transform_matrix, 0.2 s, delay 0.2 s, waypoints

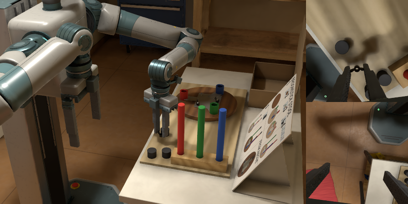R 331 -391 329, 0 1 -100, 2 100 1, 128. L 433 16 68, 0 0 -100, 89 -45 0, 31. Base. Camera 776 -1236 944, -25 83 -50, 96 27 -2
right matrix: -1.000 0.024 0.002 0.331 0.024 1.000 0.006 -0.391 -0.002 0.006 -1.000 0.329; gripper: 0.128
left matrix: 0.452 0.892 0.002 0.433 0.892 -0.452 -0.001 0.016 0.001 0.002 -1.000 0.068; gripper: 0.031
base: 0.000 0.000 0.000

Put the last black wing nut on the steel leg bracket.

right matrix: -1.000 0.024 0.003 0.331 0.024 1.000 0.005 -0.390 -0.003 0.005 -1.000 0.329
left matrix: 0.067 0.998 0.001 0.447 0.998 -0.067 0.001 0.075 0.001 0.001 -1.000 0.086; gripper: 0.000
